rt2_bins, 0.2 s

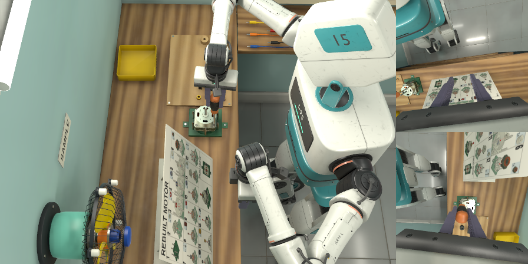R 361 -174 222, 0 0 -100, 96 -28 0, 31. L 339 177 283, 0 0 -100, 16 99 0, 51. Base. Camera 526 628 1578, -6 -46 -89, -99 14 -1

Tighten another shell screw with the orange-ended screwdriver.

0 129 127 128 129 128 39 211 128 128 128 128 128 128 154 128 128 128
